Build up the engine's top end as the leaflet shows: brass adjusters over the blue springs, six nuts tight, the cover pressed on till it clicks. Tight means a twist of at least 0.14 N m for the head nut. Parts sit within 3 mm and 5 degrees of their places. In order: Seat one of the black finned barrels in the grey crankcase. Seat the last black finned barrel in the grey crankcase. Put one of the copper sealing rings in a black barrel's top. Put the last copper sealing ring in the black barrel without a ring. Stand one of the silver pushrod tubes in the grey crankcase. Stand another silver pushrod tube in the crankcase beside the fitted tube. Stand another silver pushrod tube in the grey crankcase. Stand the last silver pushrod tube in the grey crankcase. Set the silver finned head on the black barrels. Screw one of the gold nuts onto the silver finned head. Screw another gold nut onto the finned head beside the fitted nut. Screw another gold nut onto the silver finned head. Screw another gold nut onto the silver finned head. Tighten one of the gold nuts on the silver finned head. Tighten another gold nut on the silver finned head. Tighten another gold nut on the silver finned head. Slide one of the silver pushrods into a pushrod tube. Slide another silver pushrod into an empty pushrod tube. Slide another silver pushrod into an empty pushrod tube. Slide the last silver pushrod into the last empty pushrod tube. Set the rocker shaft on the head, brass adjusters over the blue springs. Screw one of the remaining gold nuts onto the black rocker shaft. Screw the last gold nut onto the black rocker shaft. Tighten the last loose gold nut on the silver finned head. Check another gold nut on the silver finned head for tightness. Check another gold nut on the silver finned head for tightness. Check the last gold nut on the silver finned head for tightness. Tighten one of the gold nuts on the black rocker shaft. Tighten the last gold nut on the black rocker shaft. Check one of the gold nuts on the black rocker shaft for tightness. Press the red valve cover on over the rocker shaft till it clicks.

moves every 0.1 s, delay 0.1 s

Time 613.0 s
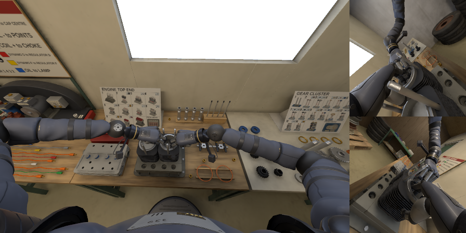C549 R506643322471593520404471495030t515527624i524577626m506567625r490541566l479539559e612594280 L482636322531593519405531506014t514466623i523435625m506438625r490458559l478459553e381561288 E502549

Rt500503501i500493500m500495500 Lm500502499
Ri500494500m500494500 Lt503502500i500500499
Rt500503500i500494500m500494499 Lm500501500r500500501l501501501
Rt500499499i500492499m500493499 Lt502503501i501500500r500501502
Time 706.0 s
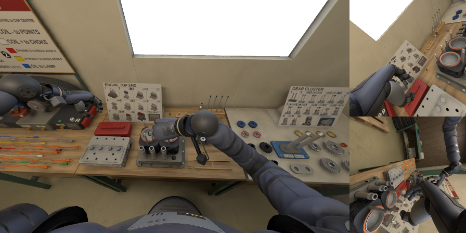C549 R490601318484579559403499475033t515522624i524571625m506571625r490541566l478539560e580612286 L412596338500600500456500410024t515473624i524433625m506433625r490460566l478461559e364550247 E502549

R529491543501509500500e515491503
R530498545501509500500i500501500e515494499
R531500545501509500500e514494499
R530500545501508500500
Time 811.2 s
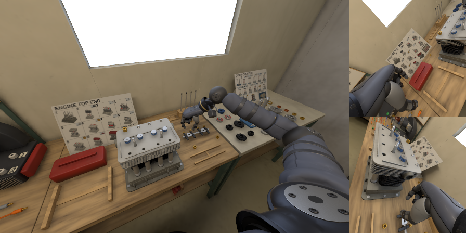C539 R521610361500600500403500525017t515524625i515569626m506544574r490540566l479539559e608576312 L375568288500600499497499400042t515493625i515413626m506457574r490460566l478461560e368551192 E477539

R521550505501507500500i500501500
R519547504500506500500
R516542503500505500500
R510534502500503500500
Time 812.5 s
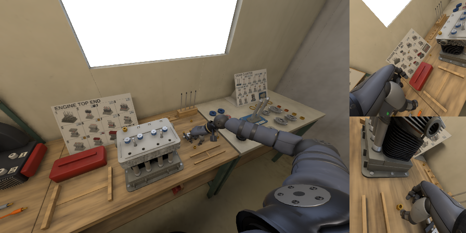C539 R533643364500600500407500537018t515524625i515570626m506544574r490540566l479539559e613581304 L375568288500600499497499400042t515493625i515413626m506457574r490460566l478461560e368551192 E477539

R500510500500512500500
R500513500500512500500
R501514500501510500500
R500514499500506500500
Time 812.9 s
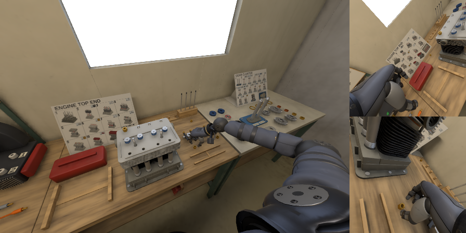C539 R533646364500600500413500549018t515524625i515570626m506544574r490540566l479539559e614582303 L375568288500600499497499400042t515493625i515413626m506457574r490460566l478461560e368551192 E477539

R500512500500502500500
R500507500
hold
hold
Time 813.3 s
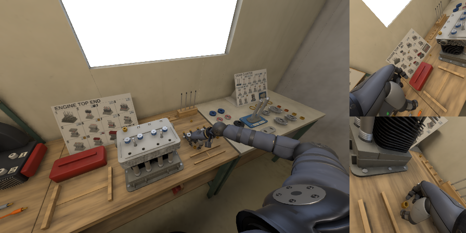C539 R533651364500600500416500554018t515524625i515570626m506544574r490540566l479539559e613583302 L375568288500600499497499400042t515493625i515413626m506457574r490460566l478461560e368551192 E477539

Rt500505500i499495500
Rt500506500i500494500
Rt500506500i500494500
Rt500505500i501494500
Rt500505500i500494500
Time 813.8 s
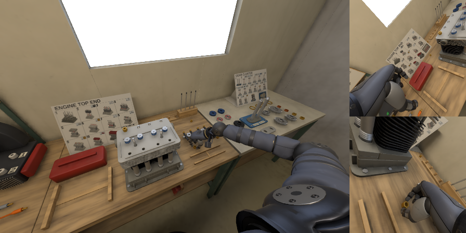C539 R533651364500600500415500553009t515530625i515564626m506544574r490540566l479539559e613583303 L375568288500600499497499400042t515493625i515413626m506457574r490460566l478461560e368551192 E477539

Rt500505500i500494500
Rt500503499i500496499
Rt500507497i501492497m500500499r500500498l500500499
Rt501511496i502489496m500500497r500500497l500500497
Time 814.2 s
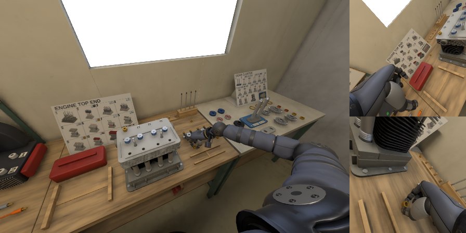C539 R533651364500600500415500553005t515532625i515561626m506544574r490540566l479539559e613583303 L375568288500600499497499400042t515493625i515413626m506457574r490460566l478461560e368551192 E477539

Rt501513496i502489496r500500497
Rm500500497r500500497l501501497 L500500500
Rm500500497r500500497
Rm500500497r500500497l501501498
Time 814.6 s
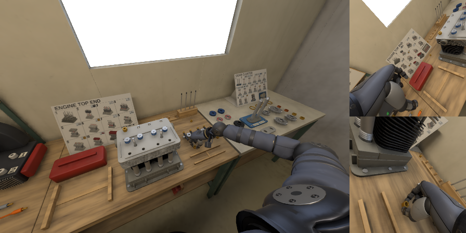C539 R533651364500600500415500553004t515533624i516560625m506544571r490540563l479540556e613583303 L375568288500600499497499400042t515493625i515413626m506457574r490460566l478461560e368551192 E477539

Rm500500497r500500497l500500498
hold
R500498500m500500497r500501497l500500498
R500489500
R499477500m500500497l500501498
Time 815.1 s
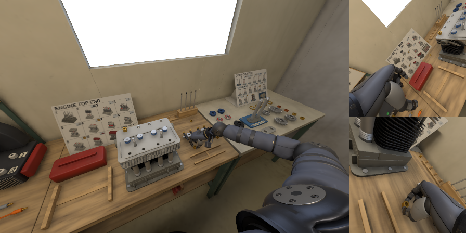C539 R533651364500600500415500553004t515533624i516560625m506544567r490540558l479540553e613583303 L375568288500600499497499400042t515493625i515413626m506457574r490460566l478461560e368551192 E477539

R494466499500497500500
R488459498500494500500t502512496m500501498r499501499l500501499
R483454497500492500500
R482452497500491500500
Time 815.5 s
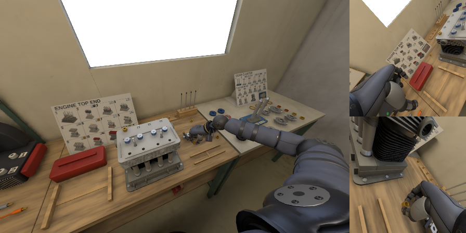C539 R531638364500600501413500550004t515533624i516560626m506545564r490541557l478541551e614580304 L375568288500600499497499400042t515493625i515413626m506457574r490460566l478461560e368551192 E477539

R481452496499491500500r500502499e491493514
R481451496499491500500
R481451497500490500500
R480452497500490500500
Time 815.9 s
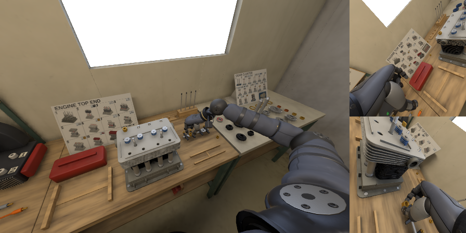C539 R523617362500600500407500538004t515533624i516560626m506545563r490543556l478542551e610577309 L375568288500600499497499400042t515493625i515413626m506457574r490460566l478461560e368551192 E477539

R479453496499490500500
R476455495499489500500
R469460495500487500500
R462467494500485500500
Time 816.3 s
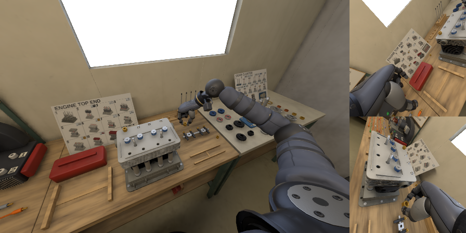C539 R513597360500600500403500523004t515533624i516560626m506545563r490543556l478542551e601576319 L375568288500600499497499400042t515493625i515413626m506457574r490460566l478461560e368551192 E477539

R456477492500483500500
R452485492500483500500
R451492491500482500500
R451494491500482500500
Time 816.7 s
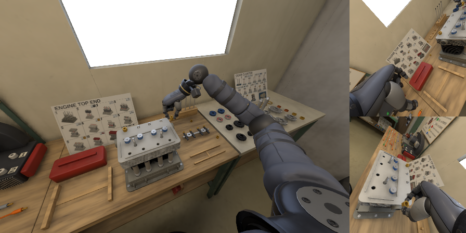C539 R495586357500600500400500499004t515533624i516560626m506545563r490543556l478542551e581575330 L375568288500600499497499400042t515493625i515413626m506457574r490460566l478461560e368551192 E477539

R451496491500482500500e451493513
R451496491500483500500e450491510
R451495491500483501500e449490507
R454496491500484501500
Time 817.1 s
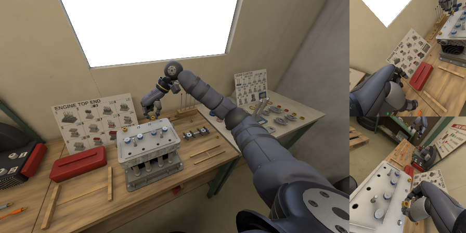C539 R474584353501600500404501472004t515533624i516560626m506545563r490543556l478542551e559572336 L375568288500600499497499400042t515493625i515413626m506457574r490460566l478461560e368551192 E477539

R467503494501488500500
R482508497501493500500
R494507499
hold
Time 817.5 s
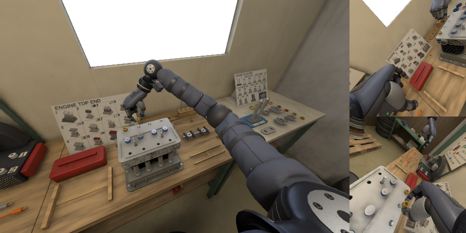C539 R459584351501600500411501455004t515533624i516560626m506545563r490543556l478542551e544570336 L375568288500600499497499400042t515493625i515413626m506457574r490460566l478461560e368551192 E477539

hold
hold
hold
hold
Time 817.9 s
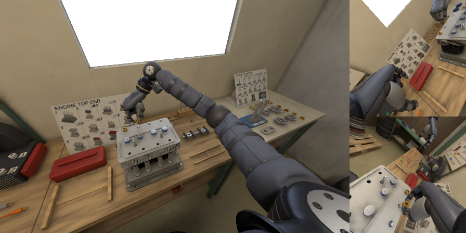C539 R459585350500600500411500454004t515533624i516560626m506545563r490543556l478542551e543570336 L375567288500600499497499400042t515493625i515413626m506457574r490460566l478461560e368551192 E477539

hold
R501506499
R500511498
R500511499t502510497i502488496
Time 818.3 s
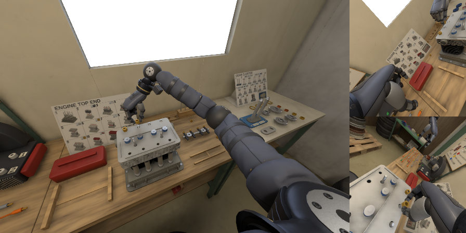C539 R459587350500600500411500454004t515533624i516560626m506545563r490543556l478542551e544571336 L375567288500600499497499400042t515493625i515413626m506457574r490460566l478461560e368551192 E477539

R500509500
R501508500
R501506500500503500500
R500504500500521500500
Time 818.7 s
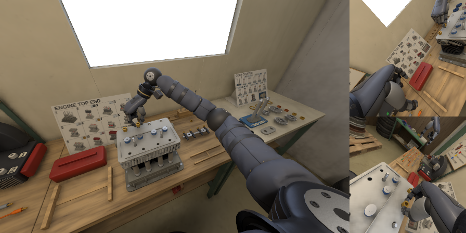C539 R459591350500600500411500455005t516533624i516560626m506545563r490543556l478542551e545573336 L375567288500600499497499400042t515493625i515413626m506457574r490460566l478461560e368551192 E477539

R500502500500541500500
R501500499500550501500
R501500499500551501500
R500501499500551500500
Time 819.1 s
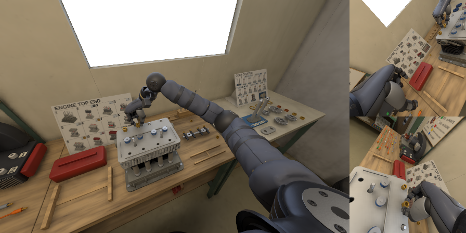C539 R459591350500600500401500512005t515533624i516560625m506545563r490543556l478542551e553575335 L375567288500600499497499400042t515493625i515413626m506457574r490460566l478461560e368551192 E477539

R500501499501552500500
R500500499501552500500
R499500499500548500500t501508498i501491497
R499500499500531500500t500503499i500497499
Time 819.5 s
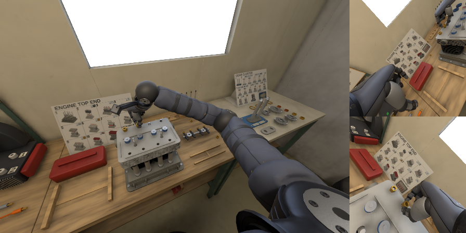C539 R459591350500600500436500577005t515533624i516560625m506545563r490543556l478542551e551575336 L375567288500600499497499400042t515493625i515413626m506457574r490460566l478461560e368551192 E477539

R499500500501512500500t500499500i500501500
R500500500t501498500i500502500
Rt501498500i500503500
Rt501499500 L500500500
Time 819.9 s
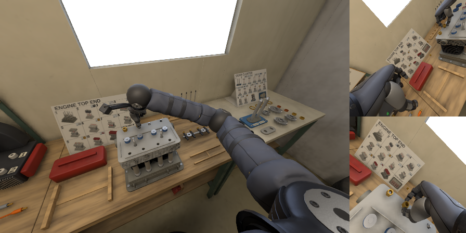C539 R458591350500600501451499587008t514530624i516562625m506545563r490543556l478542551e545574336 L375567288500600499497499400042t515493625i515413626m506457574r490460566l478461560e368551192 E477539

Rm500500501
Rm500501503r500499502l500499501
Ri499501500m500501504
Rm500500502r500497503l501497503
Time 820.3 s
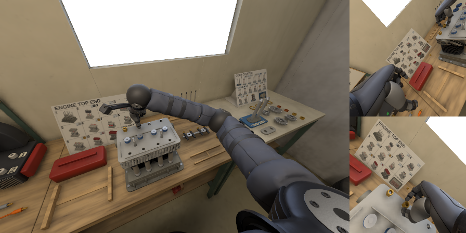C539 R458591350500600501451499587010t515530624i516564625m506546564r490543556l478541551e545574336 L375568288500600499497499400042t515493625i515413626m506457574r490460566l478461560e368551192 E477539

Rm500498504r500498506l501499505
Rm500499503r500500504
R500500500499500500500m500498506r500500503l500500502
R501501501r500500502l500500502
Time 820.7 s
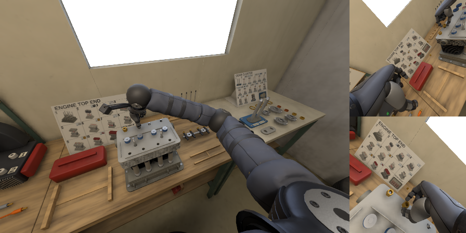C539 R458591350500600501451499587010t515530624i515565625m506544569r490541562l479540556e545574336 L375568288500600499497499400042t515493625i515413626m506457574r490460566l478461560e368551192 E477539

R504501508499498499500r500500502
R505501512499497499500m500500502r500500502l500500502
R493500504500496500500r500500502
R483500491500496500500l501500501
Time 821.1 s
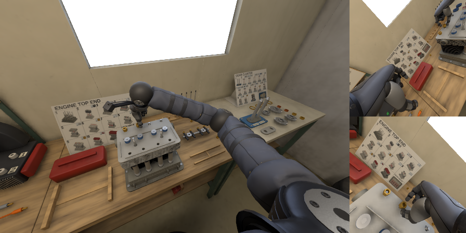C539 R459592353501600499449501586012t515526625i515565625m507543574r490540565l478539558e547574336 L375567288500600499497499400042t515493625i515413626m506457574r490460566l478461560e368551192 E477539

R489500482500496500500t502505500l501500501
R503500482500496501500t503507499
R517500496500496501500t501503500e521500501
R524500511500497500500t501500500
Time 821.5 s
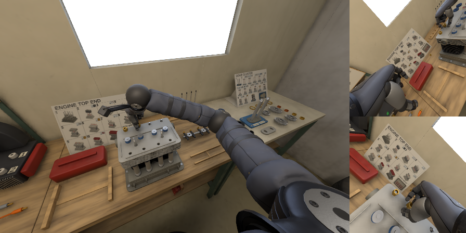C539 R458592347500600500443500582008t515530624i515565625m507543574r490540566l479539559e546575335 L375568288500600499497499400042t515493625i515413626m506457574r490460566l478461560e369551192 E477539

R513500519500497499500t500499500
R496501517500496500500i500494499
R481500503500496500500i500498500
R477500488500496500500
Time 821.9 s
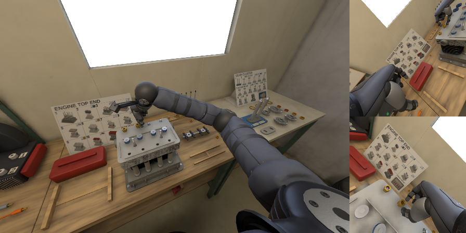C539 R459592353500600500439500579009t515530624i515564625m507543574r490540566l479539559e550574336 L375568288500600499497499400042t515493625i515413626m506457574r490460566l478461560e367551192 E477539

R490500480500496500500
R505500481500496500500t507506500
R518500497500496500500t502503500
R521500514500496501500
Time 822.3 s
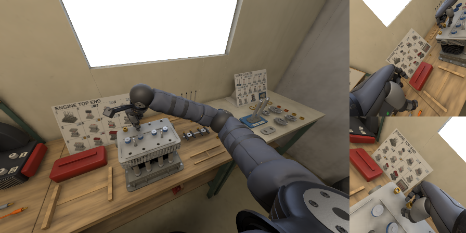C539 R458592347501600500434501575009t516529625i515564626m507543574r490540566l479539559e548575336 L375568288500600499497499400042t515493625i515413626m506457574r490460566l478461560e368551192 E477539

R510500522500497500500
R496500518500497500500
R483499501500496500500i500498499
R479500485500496500500
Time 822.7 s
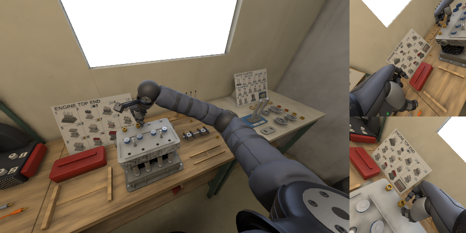C539 R459592354500600500430500572009t515530625i515564626m507543574r490540566l479539559e551575335 L375568288500600499497499400042t515493625i515413626m506457574r490460566l478461560e367551192 E477539

R491500479500496500500t502501500
R507500482500496500500t506506499i500501500
R518500500500496500500t502503499
R520500516500496500500e522497501 L502499500
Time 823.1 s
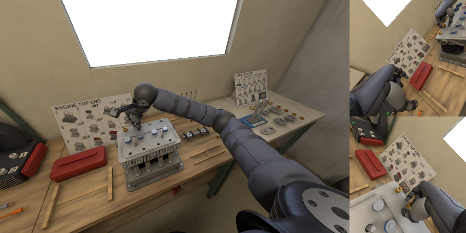C539 R458592347501600500426501567009t515530624i515564625m507543574r490540566l479539559e550576336 L375568289500600499497499400042t515493625i515413626m506457574r490460566l478461560e368551192 E477539

R508500522500496500500t499499500
R493500517500497500500i499495499 L501499501
R482500499500497500500t500499500i500498500
R481500483500496500500
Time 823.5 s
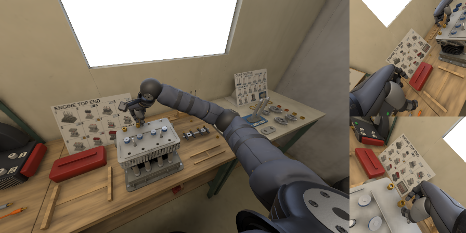C539 R458592354500600500422500563009t515529624i515565625m507543574r490540566l479539559e552574336 L375567288500600499497499400042t515493625i515413626m506457574r490460566l478461560e367551192 E477539

R495500478500496500500
R509500483500496500500t506506500
R518500502500496500500
R517500518500496501500t500501500
